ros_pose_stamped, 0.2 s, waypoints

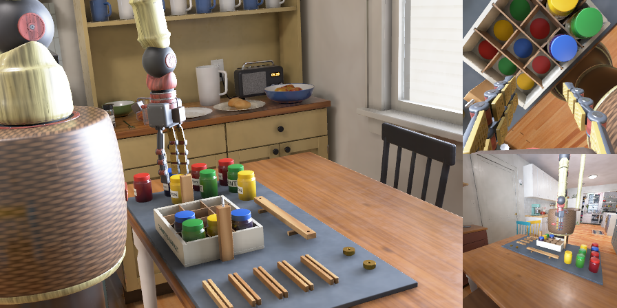R 318 146 197, 2 -2 -100, -56 -83 1, 66. Camera 224 -1235 608, 17 95 -26, 98 -20 -7
pose: {position: {x: 0.3181, y: 0.1455, z: 0.1973}, orientation: {x: 0.956, y: -0.292, z: 0.011, w: 0.008}}
gripper: {position: 0.0656}

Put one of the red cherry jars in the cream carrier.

pose: {position: {x: 0.2886, y: 0.3044, z: 0.1973}, orientation: {x: 0.956, y: -0.293, z: 0.004, w: 0.003}}
